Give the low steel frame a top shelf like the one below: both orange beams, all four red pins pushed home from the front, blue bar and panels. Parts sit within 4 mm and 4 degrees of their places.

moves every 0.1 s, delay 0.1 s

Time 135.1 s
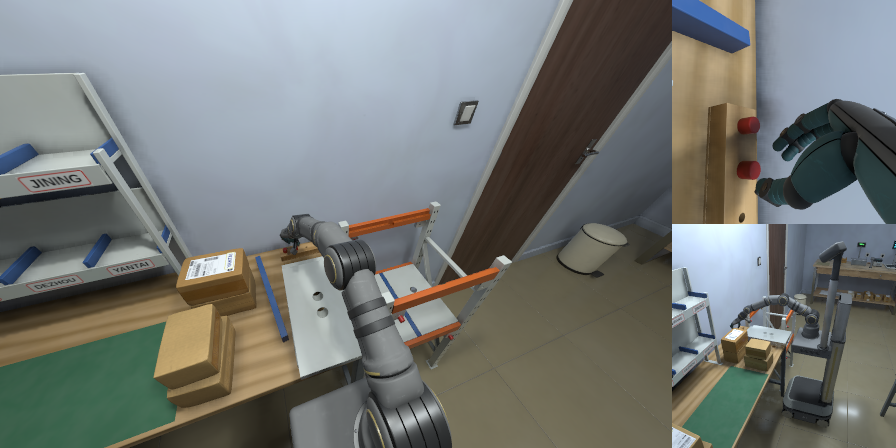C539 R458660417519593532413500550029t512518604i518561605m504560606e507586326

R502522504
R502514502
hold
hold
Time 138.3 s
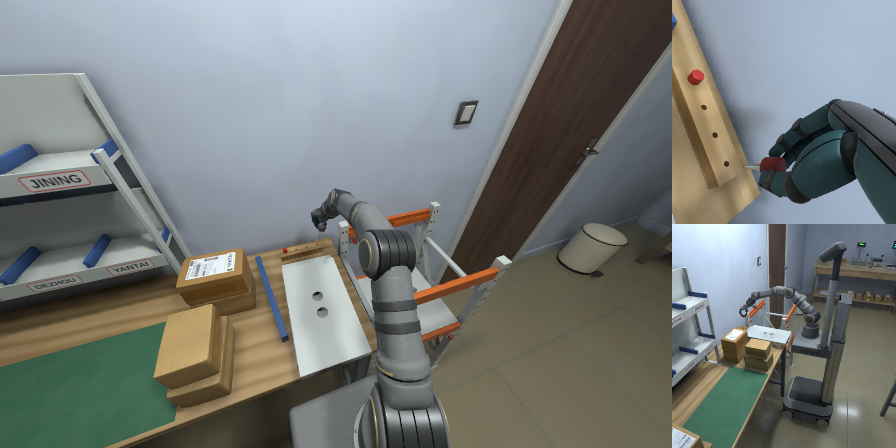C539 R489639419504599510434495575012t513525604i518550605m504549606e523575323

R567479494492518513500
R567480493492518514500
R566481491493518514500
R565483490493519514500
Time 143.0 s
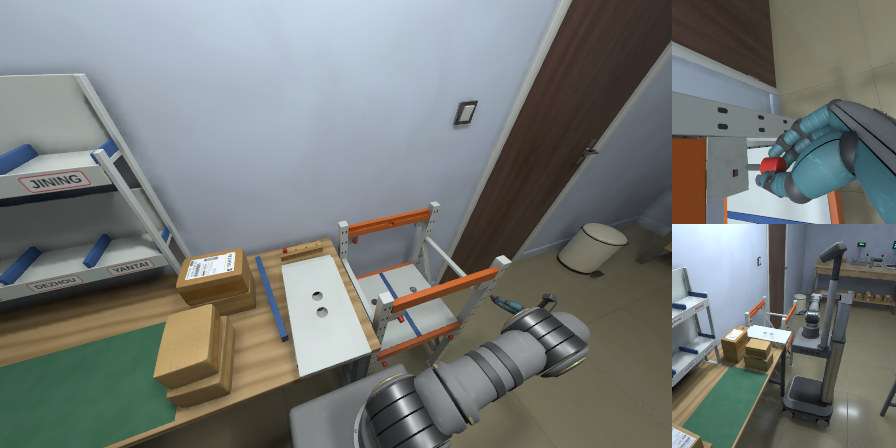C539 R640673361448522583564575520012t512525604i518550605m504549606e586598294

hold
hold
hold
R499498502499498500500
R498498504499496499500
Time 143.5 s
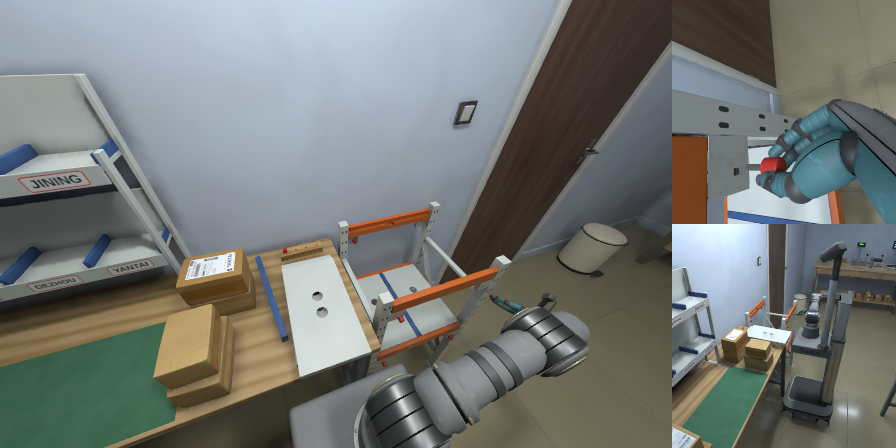C539 R639673361448522583564575520012t512525604i518550605m504549606e586598294

R496498507498495499500
R496499508
R495499511t501508498i500497499
R496499511
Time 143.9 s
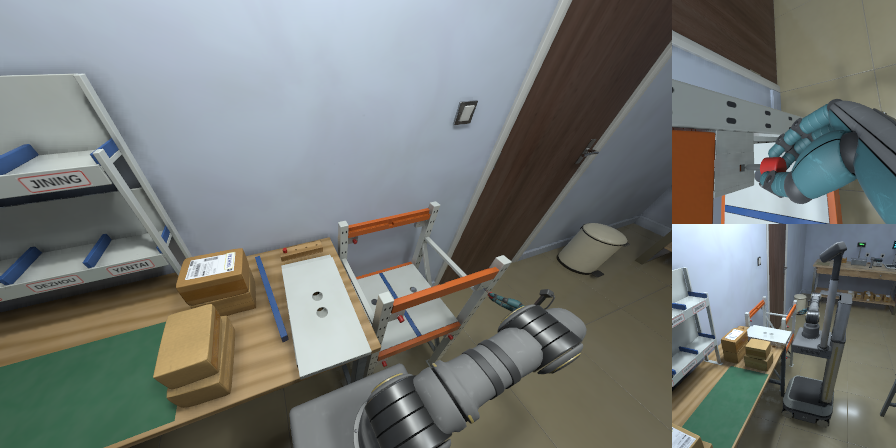C539 R638672363445524580563574521012t512525604i518550605m504549606e586598295

R496499509
hold
hold
hold
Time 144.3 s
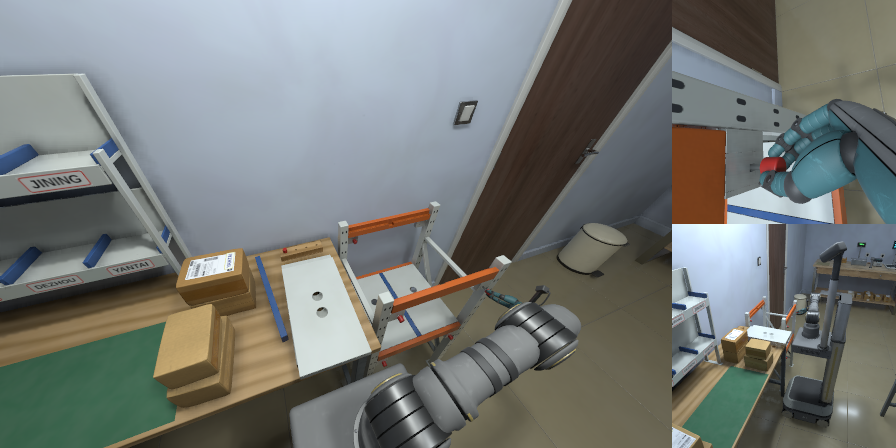C539 R637672366445524580563574521012t513525604i518550605m504549605e585599296

R498500506
R496500511
R495500514
R495499512
R497499508
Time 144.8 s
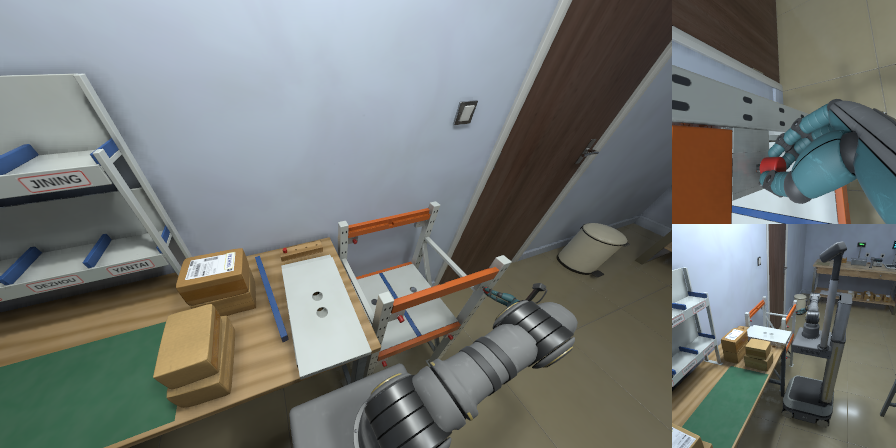C539 R636672369445524580563574521012t513525604i518550605m504549605e585599298

hold
hold
R499500501t501507498m500497498
R500501500t500502500i500499500m500499500
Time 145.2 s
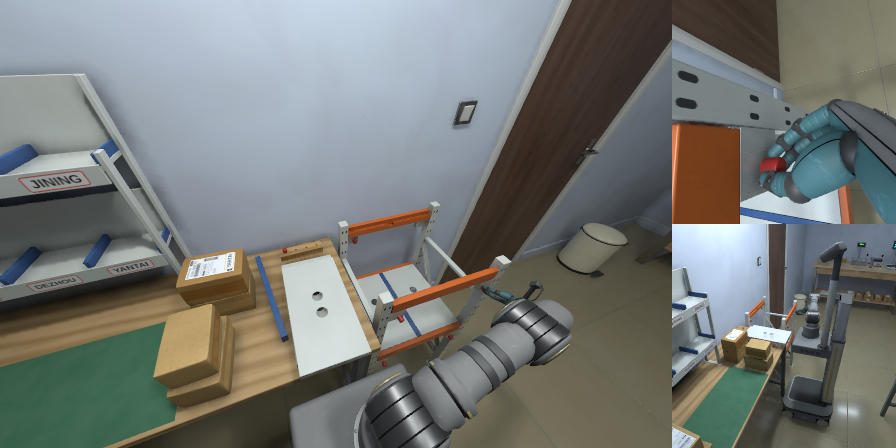C539 R636672370445524580563575521012t512525604i518550605m504549605e585599298

Rt500499500i500501500m500501500
Rt500499500i500502500m500501500
Rt500498500i500502500m500502500
Rt500498500i500503500m500503500
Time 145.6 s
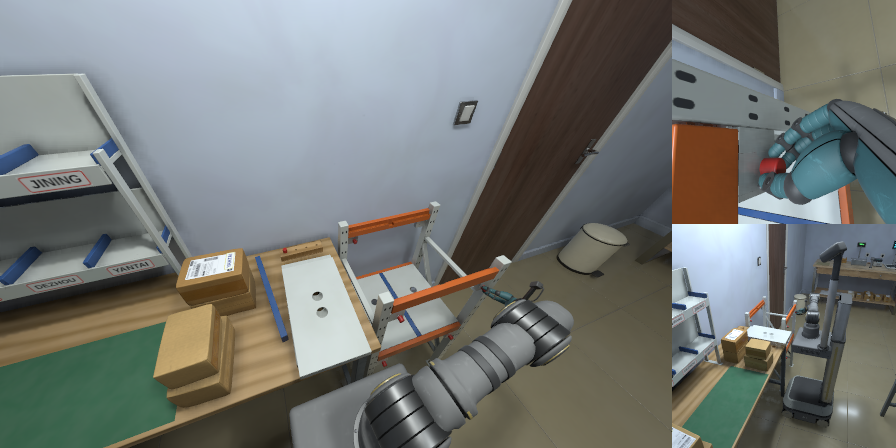C539 R636673370445524580563574521015t512523604i518551605m504551606e585599298

Rt500494500i500506500m500507500
Ri500508500m500509500
Rt500497500
hold
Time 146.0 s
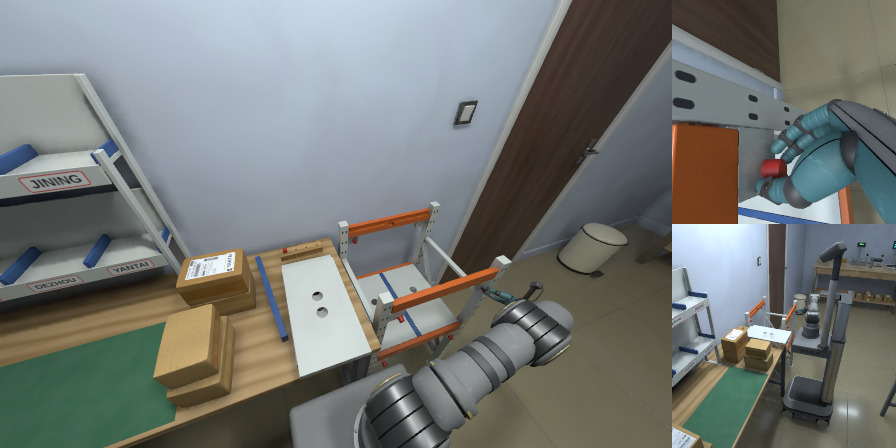C539 R636673370445524580563574521027t512518605i518558605m503558606e585600298

hold
R500499499
R502499493
R504499486
R505499482
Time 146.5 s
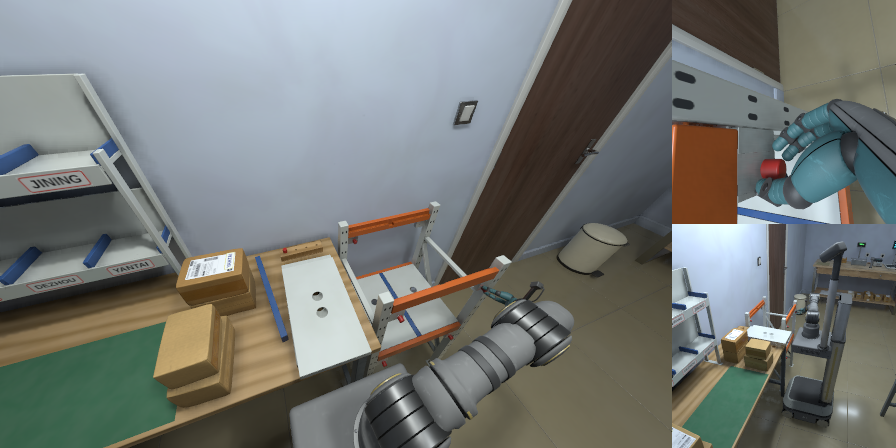C539 R636673369445524580563574521030t512518604i518560605m503561606e585599298

R505498483
R503499488
hold
hold
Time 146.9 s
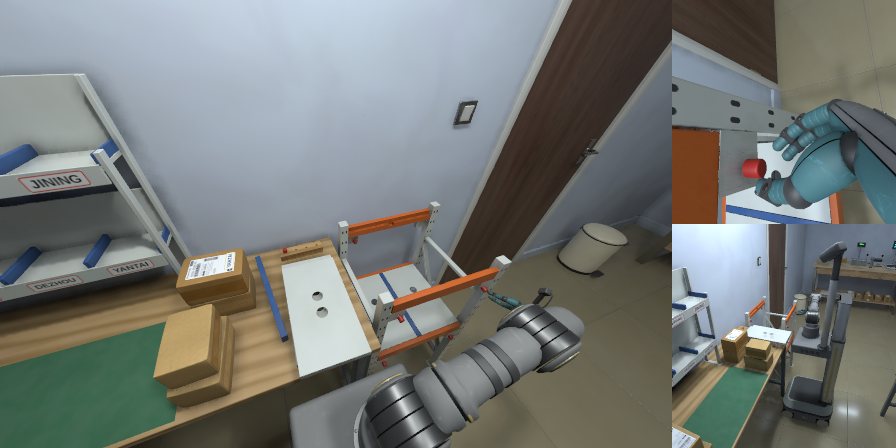C539 R638672364445524580563574521030t512518605i518560605m503561606e586598295

hold
R503491489499497496500
R506482477499493491500
R507468470500489486500
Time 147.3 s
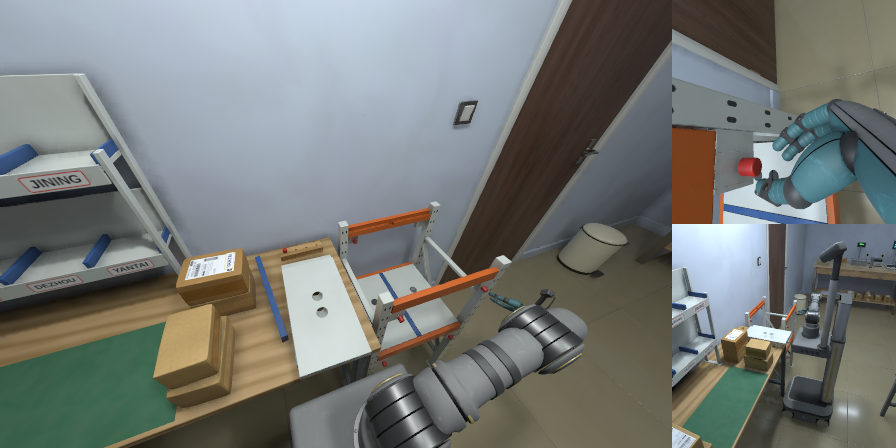C539 R639671361444526579564573522030t512518605i518560605m503561606e586598295

R504459475501486484500
R498452488503484484500
R492450501504483484500
R485451513506483484500
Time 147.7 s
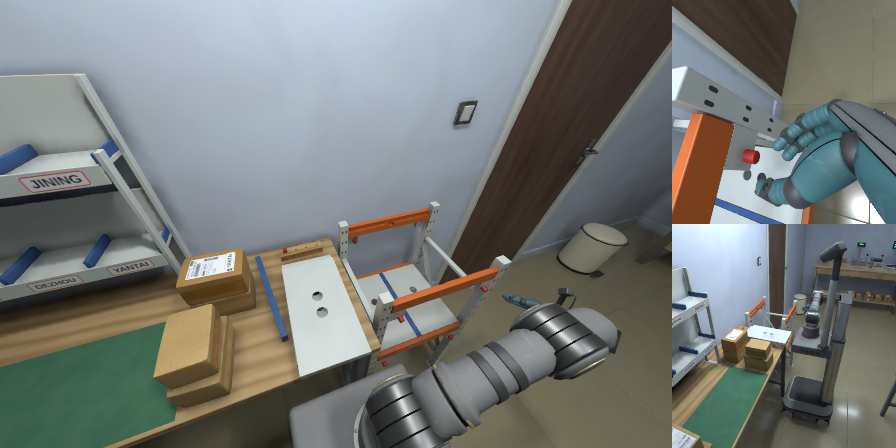C539 R640658354438535570572560534030t512518605i518560605m503561606e584589290

R480453522506482485500
R475456529506482485500
R471459533506481486500
R467462536506481486500
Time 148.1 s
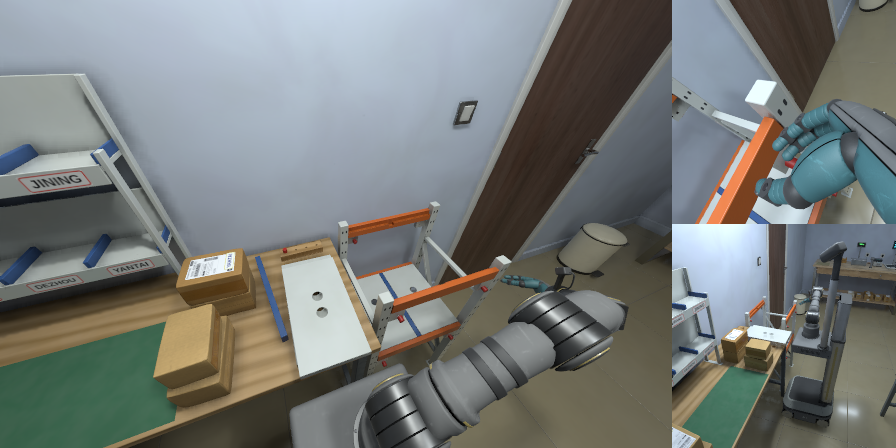C539 R633642360432543559573544553030t512518605i518560605m503561606e580582291

R465465538506481486500
R461469540506481486500
R458473541506481486500
R454477542506481487500
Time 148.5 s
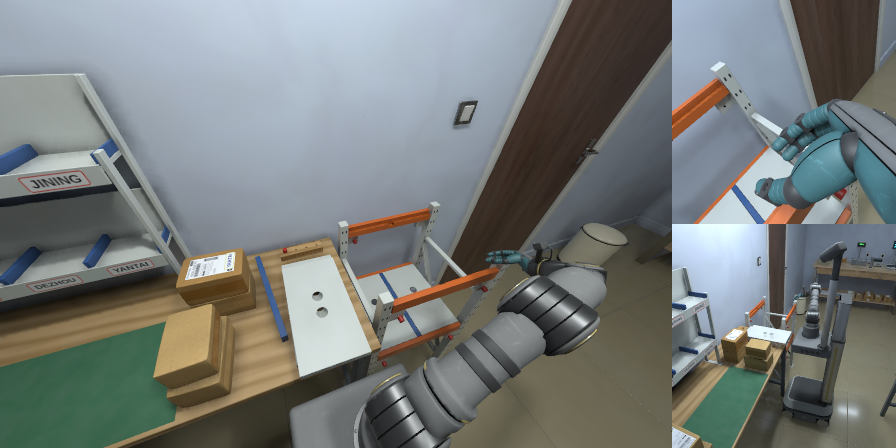C539 R621631373428552546565528571030t512518605i518560605m503561606e575576294

R451480541505481487500
R449483541505481487500
R447485540504481487500
R445488539504481487500
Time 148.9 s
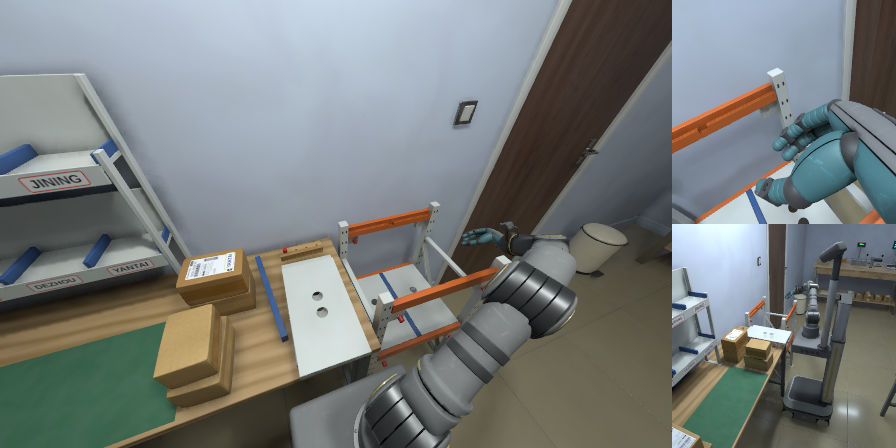C539 R605625386428561533550514585030t512518605i518560605m503561606e570573298

R443491537504481486500
R440493536505480486500
R439495534505480486500
R438497532504480487500
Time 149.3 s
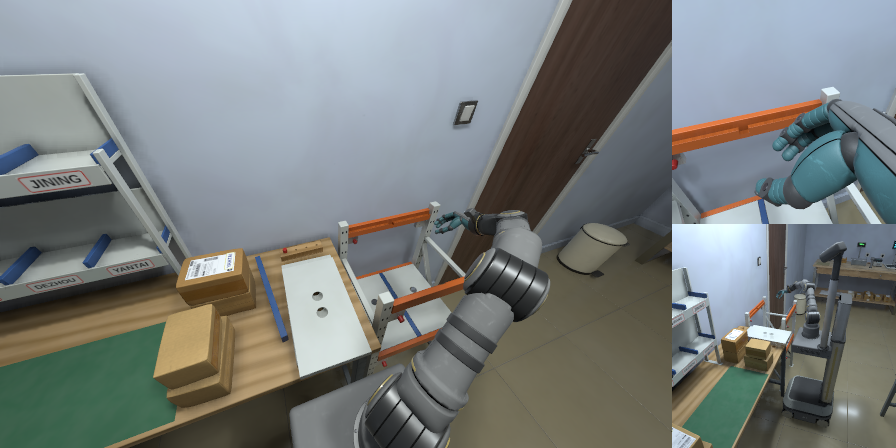C539 R585622399432571520531503595030t512518605i518560605m503561606e564572304

R437500530504481487500
R436503528504481486500
R435504526505481486500
R434506523505481486500
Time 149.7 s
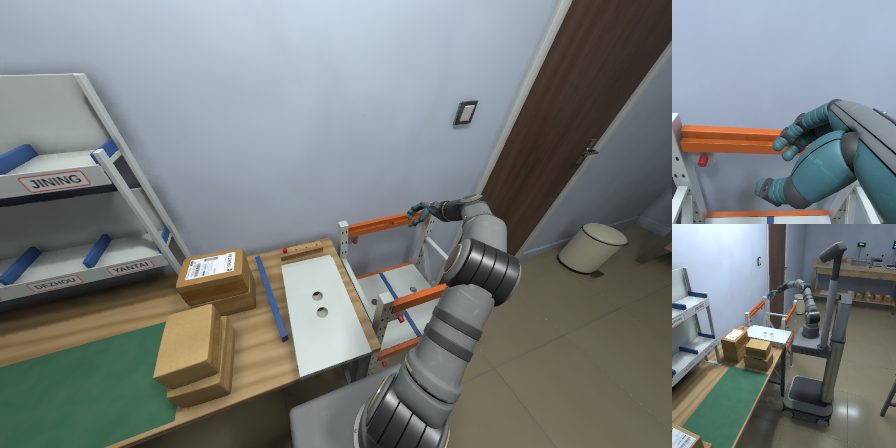C539 R564623409441581508508495600030t512518605i518560605m503561606e558572309

R434507520505481486500
R433509518505482486500
R433510516505482486500
R433511514506482486500
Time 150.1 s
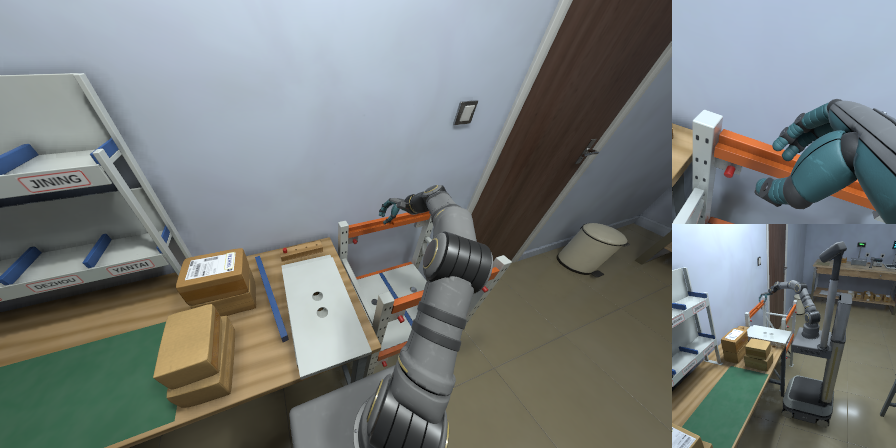C539 R542626416455589502484490598030t512518605i518560605m503561606e551572315

R434512512506481486500
R434513509507481486500
R435514507507482486500
R435515504507482486500
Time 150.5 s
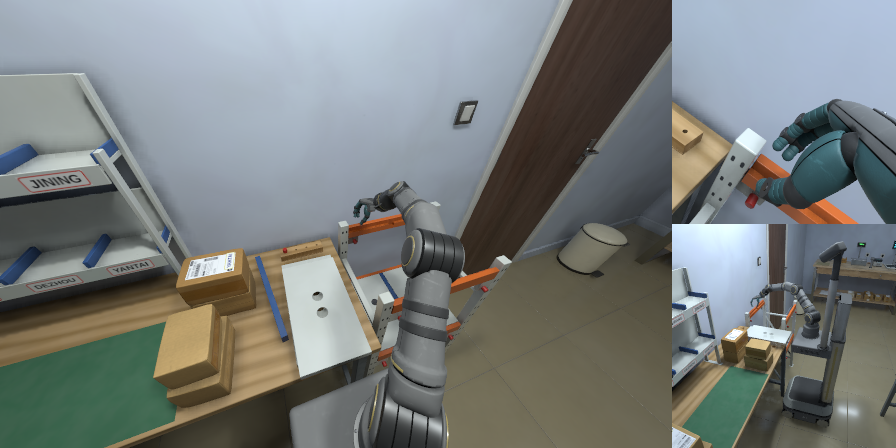C539 R520630420470595500461488591030t512518605i518560605m503561606e542574320

R435515502507482486500
R436515500508482487500
R436515499509482487500
R438517496509482487500
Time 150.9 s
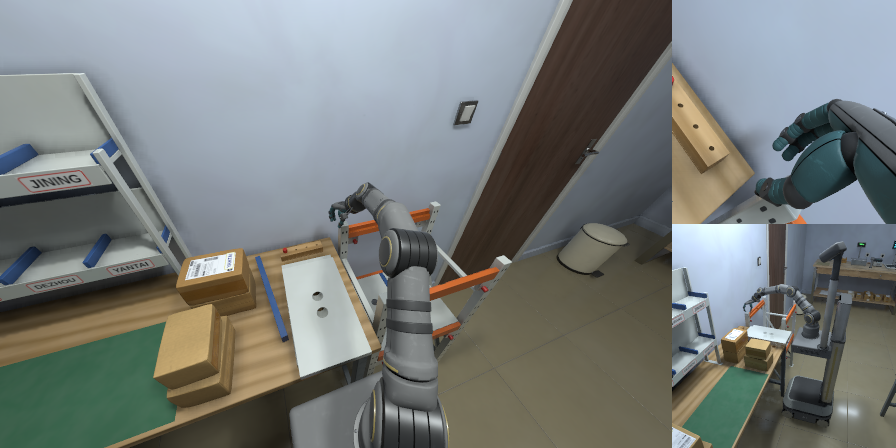C539 R499636421486599504441489580030t512518605i518560605m503561606e533576323

R438517495509482487500
R439517492510482488500
R440517491510482488500
R441517489511482488500
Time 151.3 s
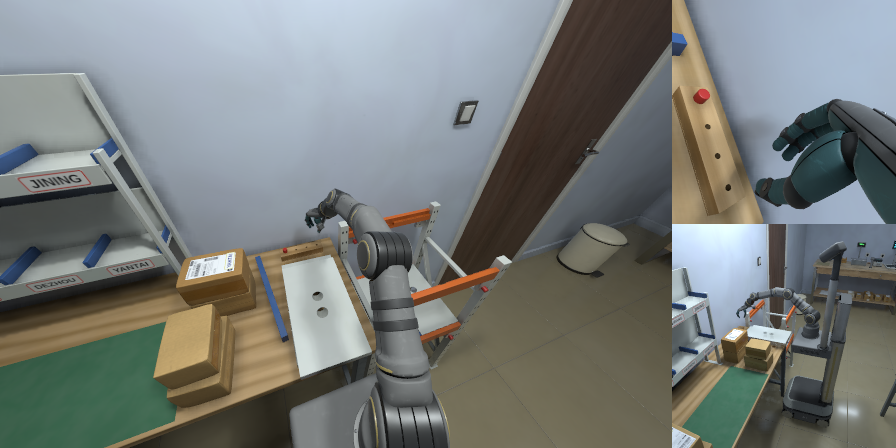C539 R478641419499599513424491564030t512518605i518560605m503561606e523579325

R441518488511482488500
R443518486511483489500
R446518484511483490500
R455515486510486492500
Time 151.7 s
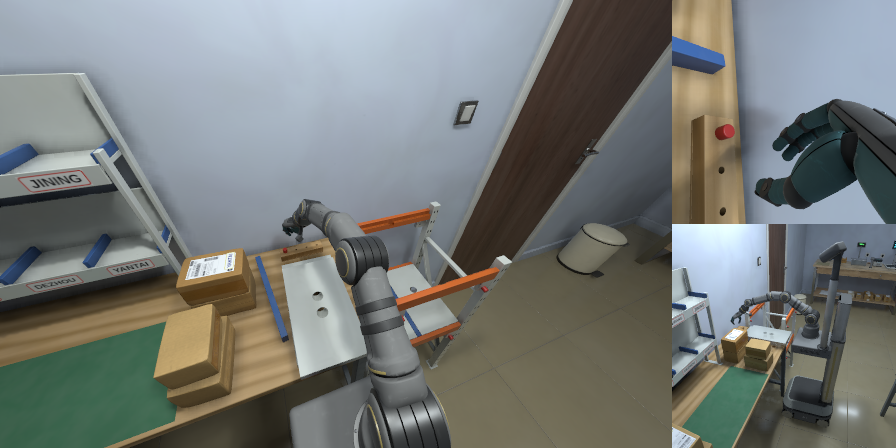C539 R458648416509596526411496546030t512518605i518560605m503561606e513582326

R466513488508489493500
R480508493505493496500
hold
R498501499500499500500
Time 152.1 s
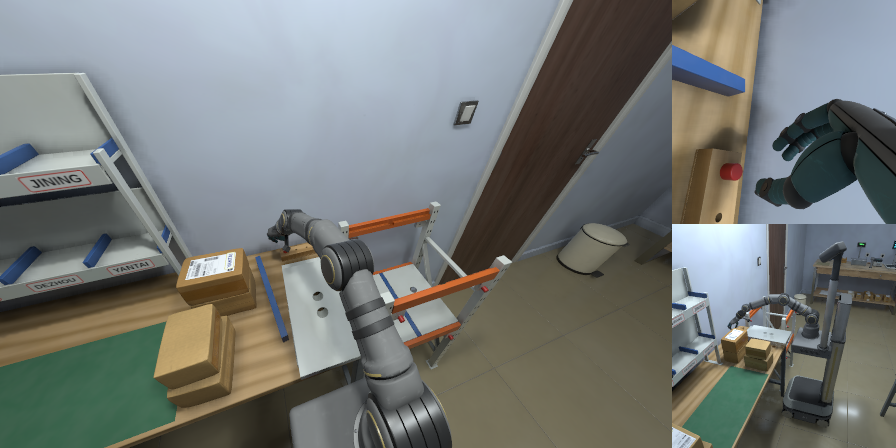C539 R447652412513592536406500534030t512518605i518560605m503561606e506585325

hold
R501499500
R501501501
R503511503
R503523504
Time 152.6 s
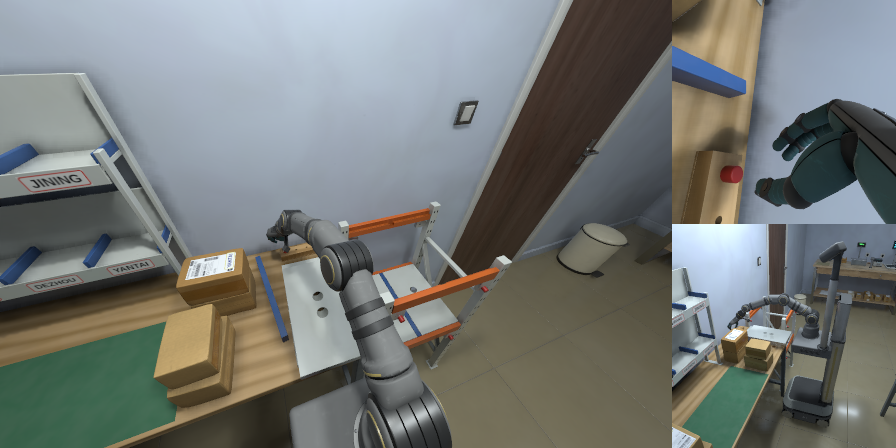C539 R447652412512593536406500534030t512518605i518560605m503561606e506585325

R504531505
R504532506
R503527505
R503522505
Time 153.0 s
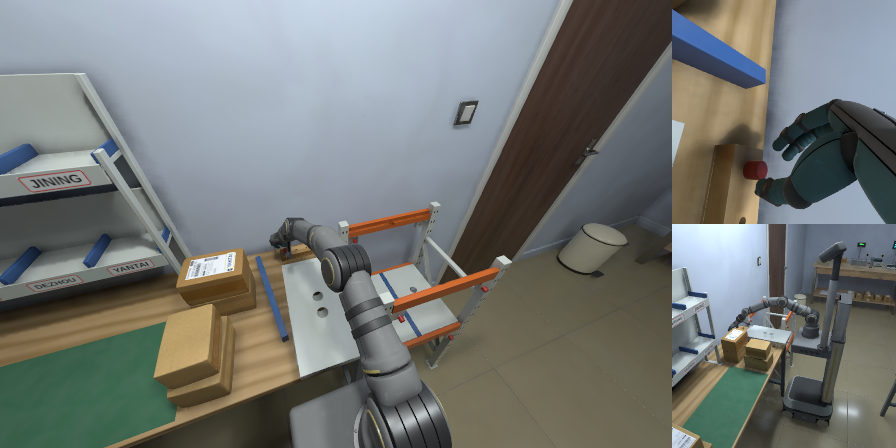C539 R448662414512593535406500534030t512518605i518560605m503561606e506590327

hold
R501506501
R500501500
Rt501504500i500498500m500496499
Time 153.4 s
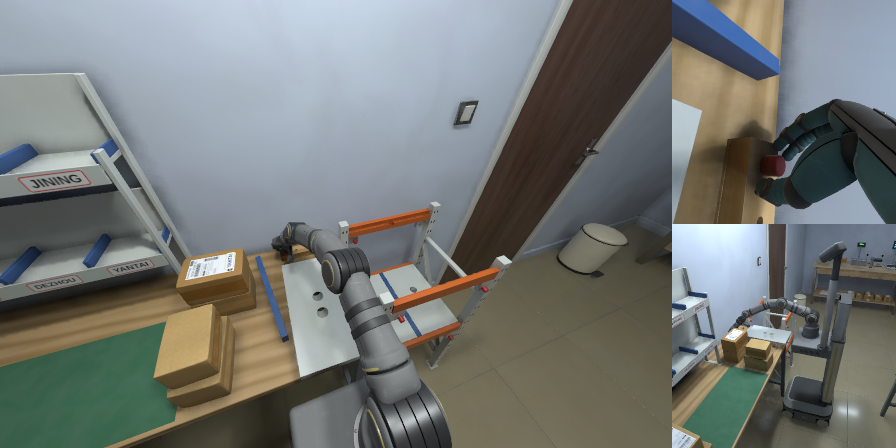C539 R448667415512593536406500534030t512518605i518560605m503561606e506594329

Rt501506500i500496500m500494499
hold
R501500500499500500500t500505500i500496500m500496500
Rt500504500i500496500m500496500
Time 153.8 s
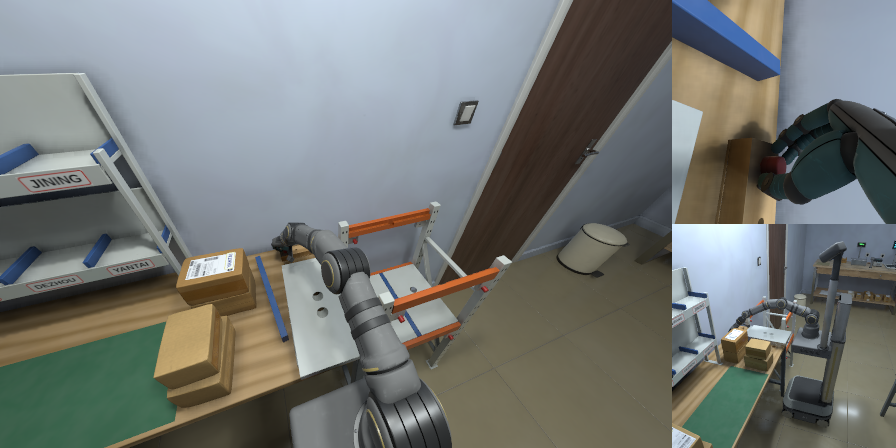C539 R448667415512593536406500534020t513524605i518557605m504555605e505594329

Rt500504500i500496500m500496500
Rt500504500i500496500m500496500
Rt500499500i500496500m500501500
Ri500496500m500501500
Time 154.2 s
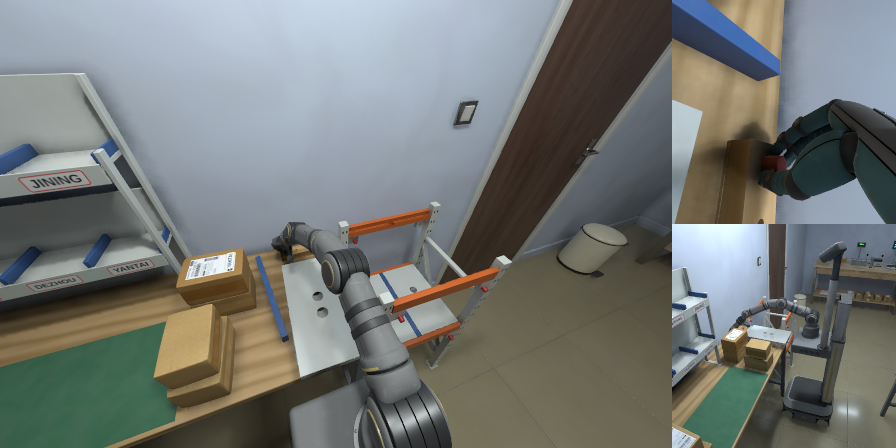C539 R448667415512593535406500534014t513526605i518553605m503552605e505594329

Rt500503499i499500500m500499500
Rt500509498i500499499m500497499
Rt501513497i500496499m500496499
R500498500t501513496i500494498m500496499
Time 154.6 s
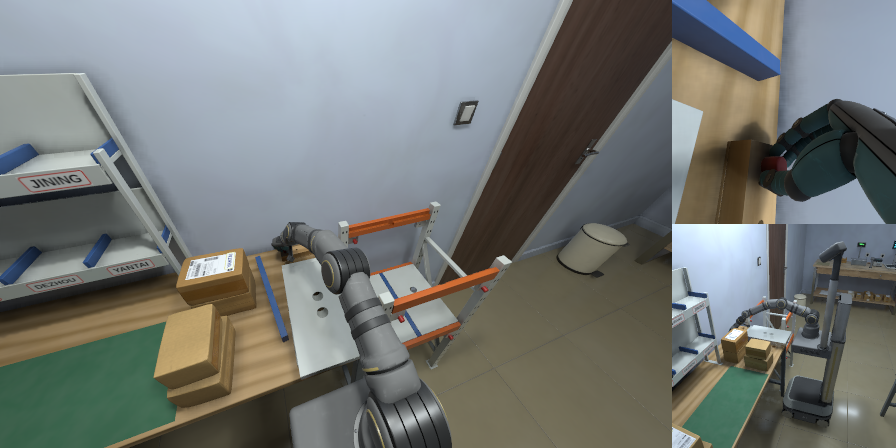C539 R448667415512593535406500534013t513527605i518552605m503552605e505594329

R500488500
R500476500t501511497m500495498
R501464500t500507498i499496498m500496498
R502457498
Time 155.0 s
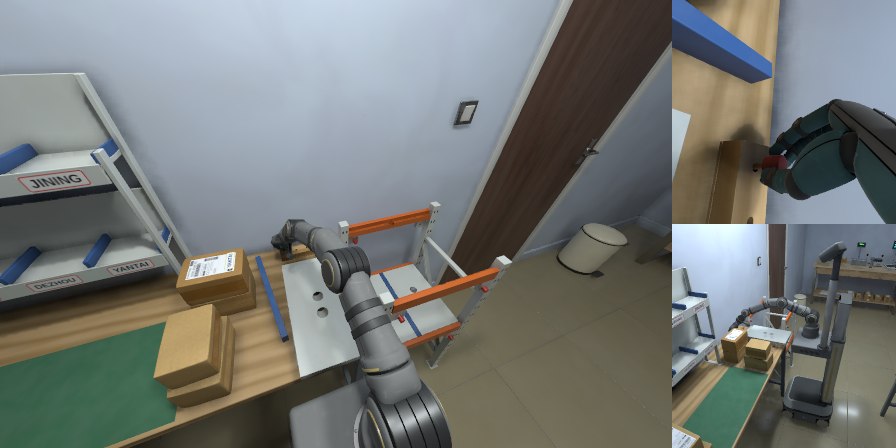C539 R448662415512593535406500534011t513528604i518552605m503552605e506593329

R505452488i500496499
R509449476
R514452462
R517458454
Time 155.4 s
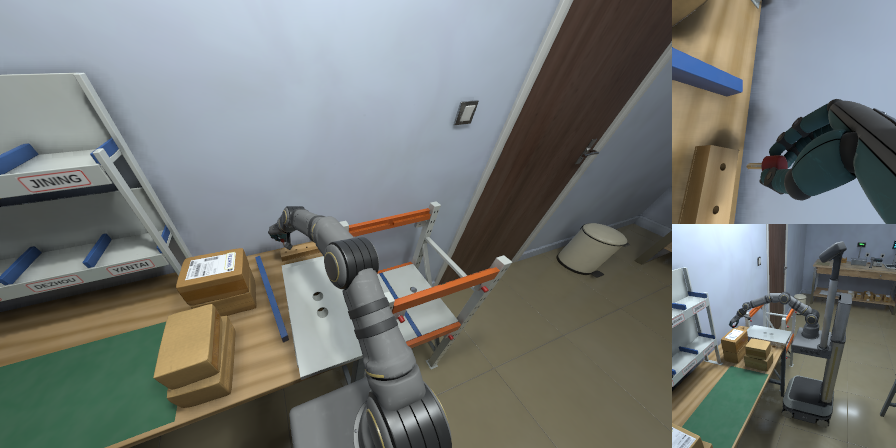C539 R450646410512593535406500534012t513528604i518552605m503552605e508582324

R516468456t501509498i499495499
R513477465t501510497i499494498
R508487479t501511497m501496499
R504494490
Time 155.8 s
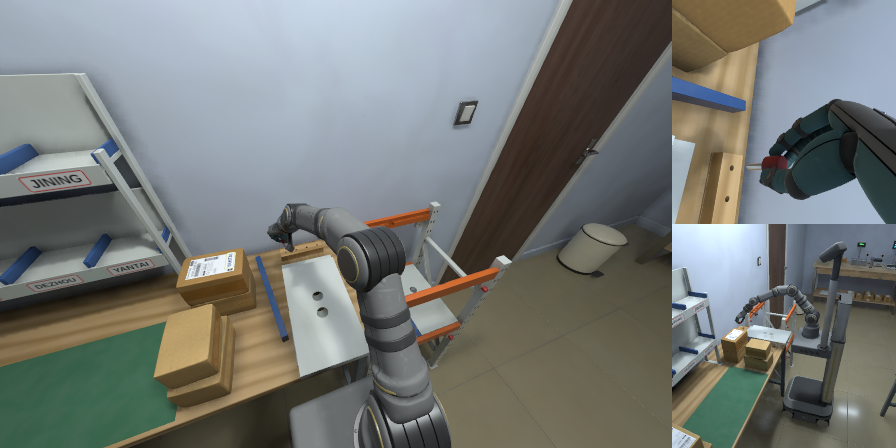C539 R454636396512593535406500534012t513528605i518552605m503552605e514566312

Rt500509497i500495498
Rt500507498i500496499
hold
Rm500496498
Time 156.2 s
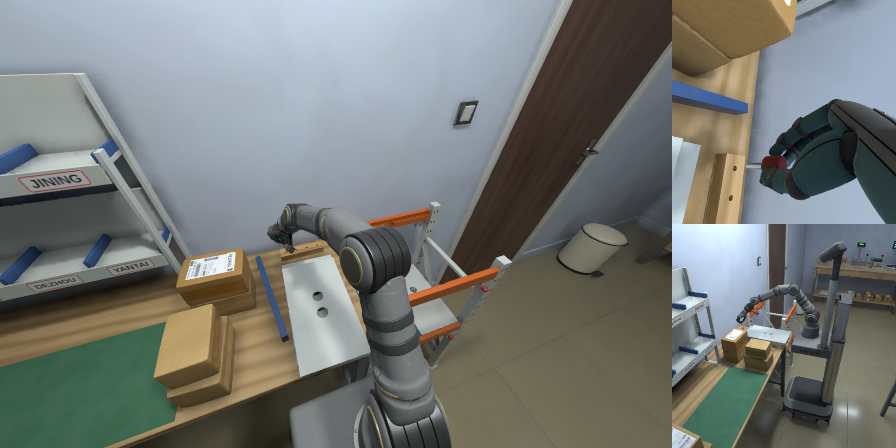C539 R455635395512593535406500534012t513528605i518552605m504552605e515564310

hold
hold
R501500501
hold
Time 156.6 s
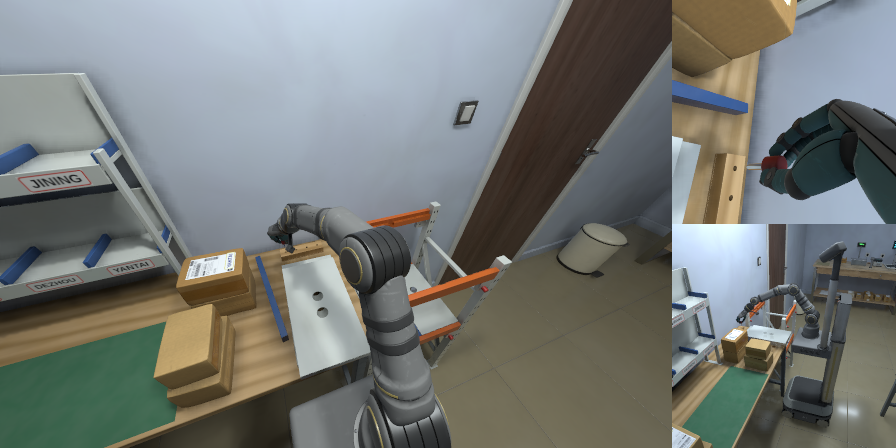C539 R455635395513593535406500534012t513527605i518552605m503552605e515564310

hold
B500497500
R501499500 B500488500
B500474499
B499460499
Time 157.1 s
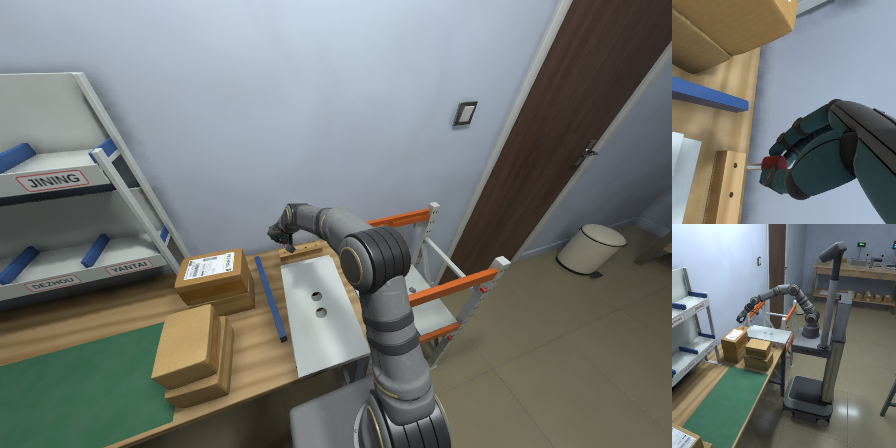C539 R456635395513593535406500534012t513527605i518552605m503552605e515564310

B499449499
B499441499
B499435498
B499432498
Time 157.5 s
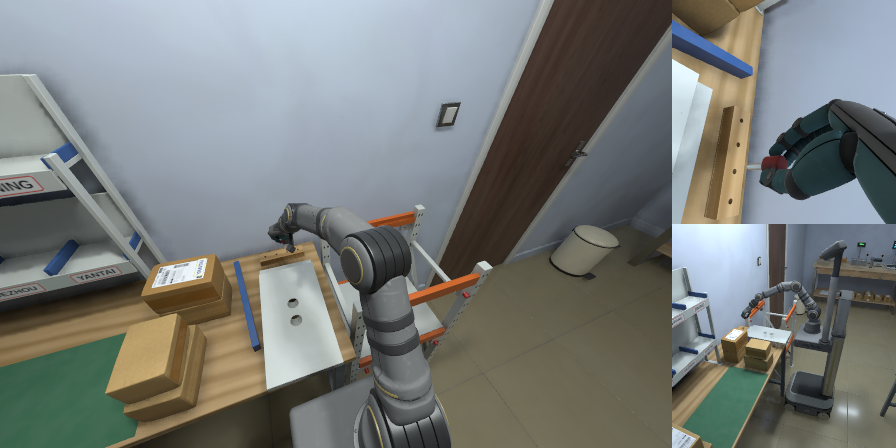C539 R455635395513593535406500534012t513527605i518552605m503552605e512564309

B499433498
B500437499
B500445499
B500455499
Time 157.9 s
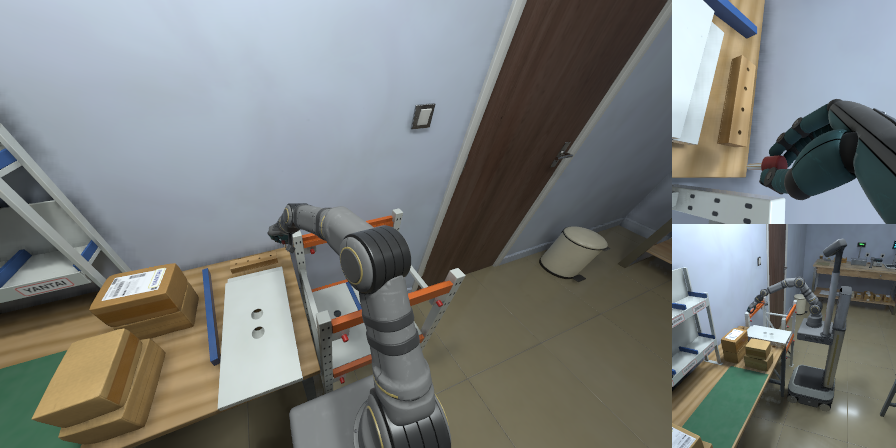C539 R455635395512593535406500534012t513527605i518552605m503552605e512564309

B499467499
B499481500
hold
hold
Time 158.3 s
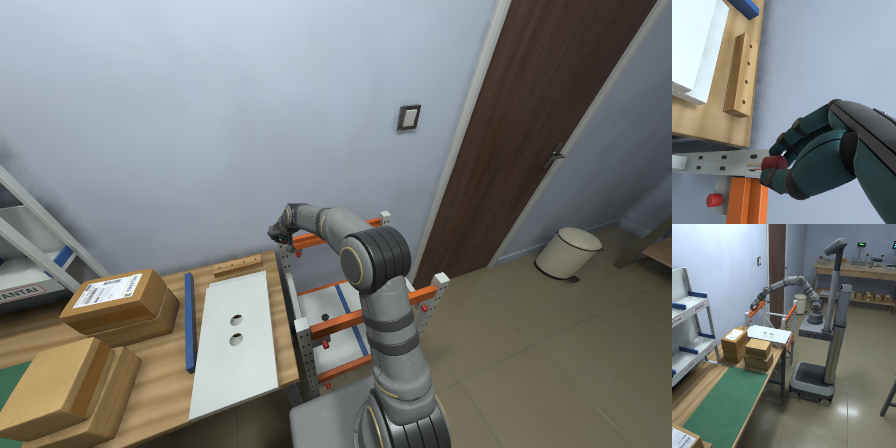C539 R455635395512593535406500533012t513527605i518552605m503552605e514564310

hold
hold
hold
R504501501498504503500
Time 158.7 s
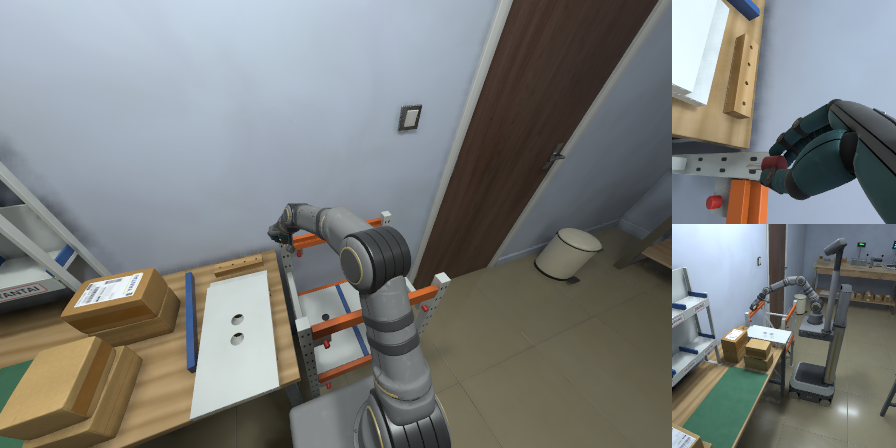C539 R455635395512593535406500534012t513527605i518552605m503552605e515564310

R507502502496508505500
R512503504493513508500
R515504505492516510500
R516505505491518512500
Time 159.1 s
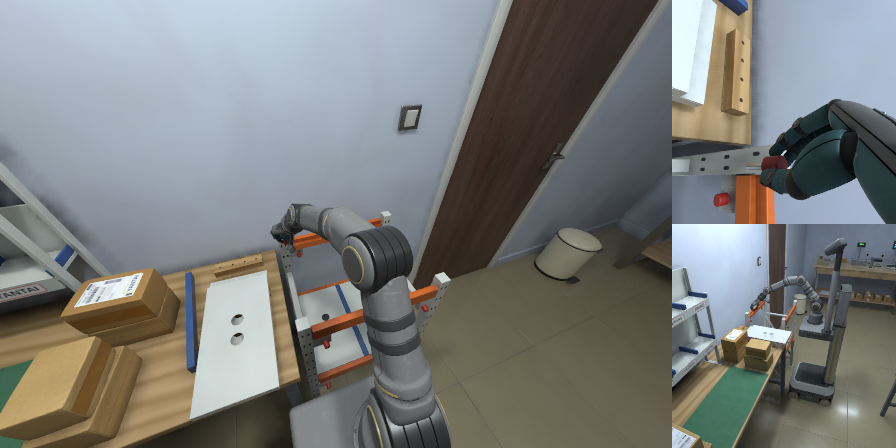C539 R457636395510595529410496543012t513527605i518552605m503552605e516564310

R517506506491518512500
R517506506491519512500
R518507506491519511500
R519507507491519512500
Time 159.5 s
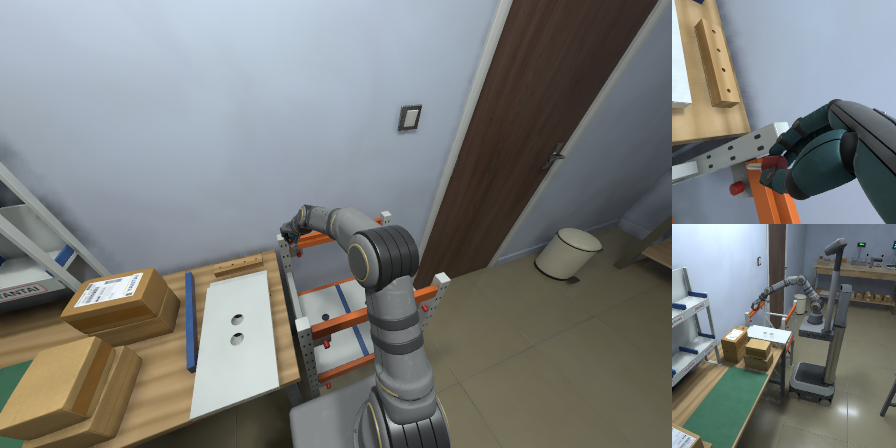C539 R463638397501598517422490562012t513527605i518552605m503552605e518564310

R519506507491519512500
R519507507491519512500
R519507507491519511500
R520507508492519511500
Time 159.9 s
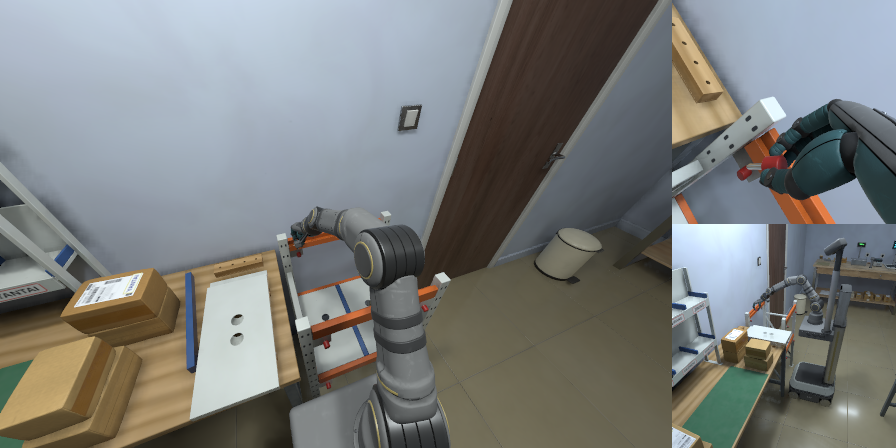C539 R468640399490599508440488579012t513527605i518552605m503552605e520564311

R521507508492519511500
R521507508492519511500
R522507508492519511500
R522507508492519512500
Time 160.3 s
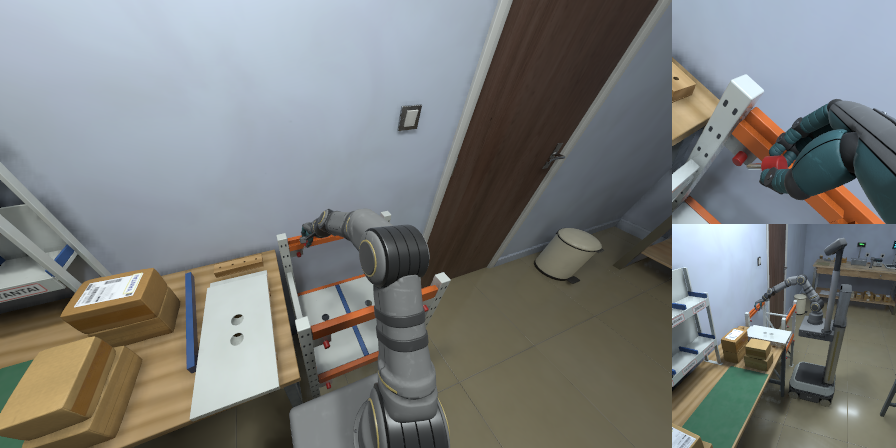C539 R475643401478598502461489591012t513527605i518552605m503552605e522564312

R523508508492519512500
R523508508492519512500
R523508508492519511500
R524508508492519511500
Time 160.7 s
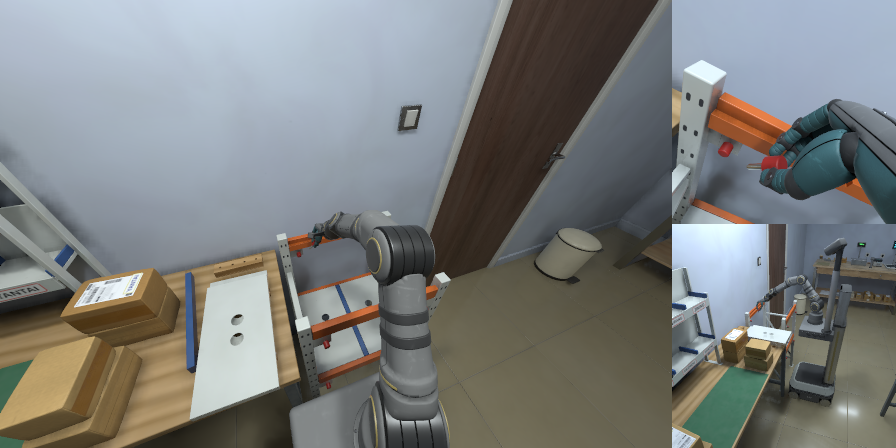C539 R482645404464593499484495599012t513527605i518552605m503552605e525565313

R525508508492519511500
R525509509493519512500
R525509508493519512500
R526510508493520512500
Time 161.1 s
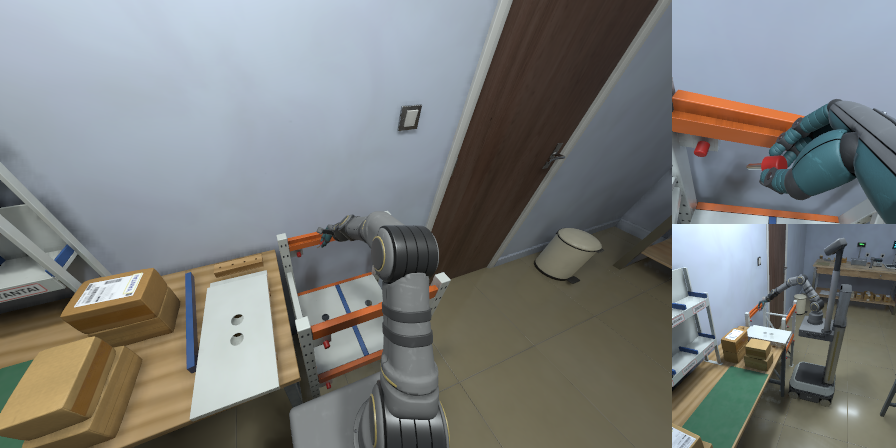C539 R490648406452588501507503600012t513527605i518552605m503552605e527566314

R526509508493520512500
R527510508493520512500
R527510508493519512500
R528511508493519511500
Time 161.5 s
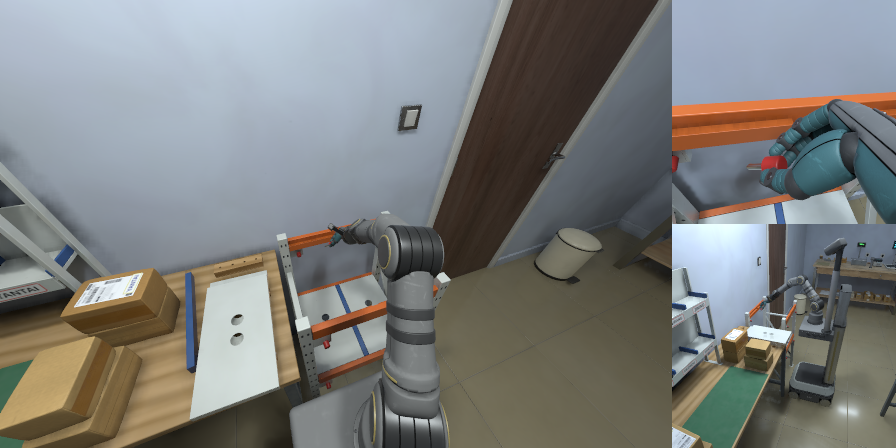C539 R499651409441580506528514595012t513527605i518552605m503552605e530568316

R528511508493519512500
R529512508494519512500
R529511507494519512500
R529512507494519512500
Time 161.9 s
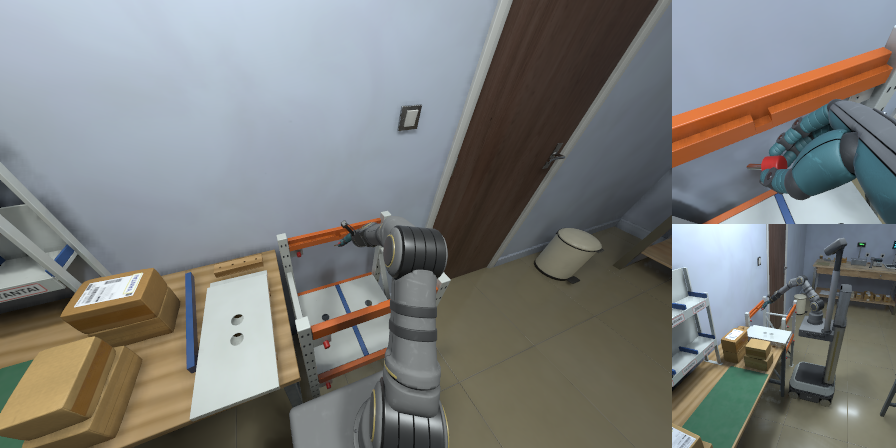C539 R508655412432572515546526585012t513527605i518552605m503552605e533570318

R529513507494519512500
R530514507494519513500
R531514507495519513500
R531513508495519513500
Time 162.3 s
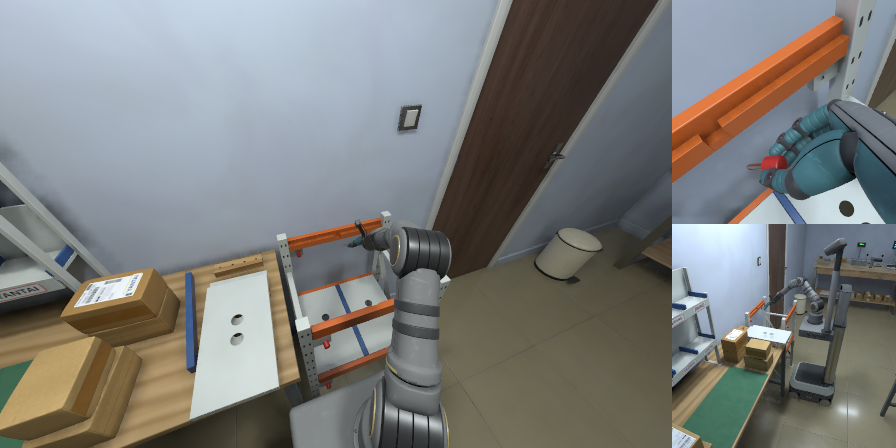C539 R518659415426563526559540571012t513527605i518552605m503552605e537573320

R531514508495519513500
R530515508495519514500
R530515509496519514500
R530516509496519515500
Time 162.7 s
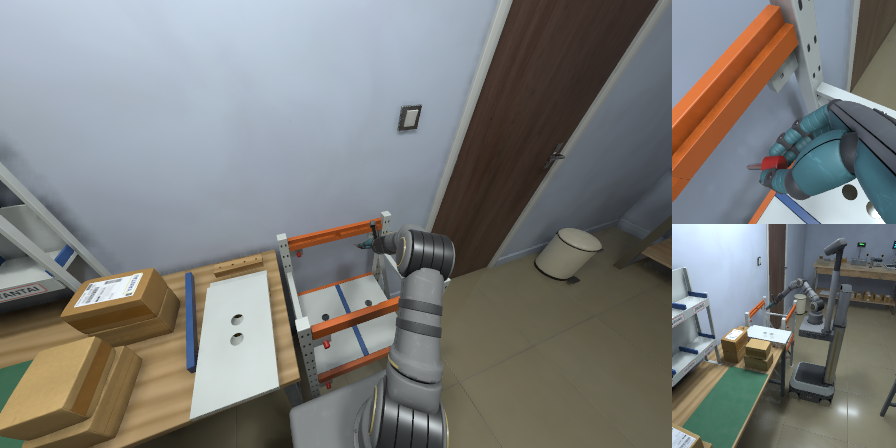C539 R528664418424552539565553554012t513527605i518552605m503552605e541577322

R530515510497518515500
R528515510497518515500
R527515511497518515500
R524514512498517516500
